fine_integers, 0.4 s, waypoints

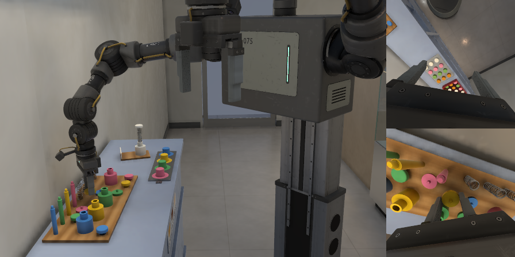R 457 -505 63, 0 0 -100, -23 -97 0, 40. L 577 236 524, 0 0 -100, 0 100 0, 110. Base. Camera 1052 740 657, -63 -73 -28, -75 66 -3
45709,-50471,6292,31176,-3682,19,3983,57724,23588,52362,3,-31402,2,11000,0,0,0

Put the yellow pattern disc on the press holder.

35611,-54005,9274,31198,-3686,-5,3413,57592,23579,52425,4,-31416,3,11000,-12,0,1
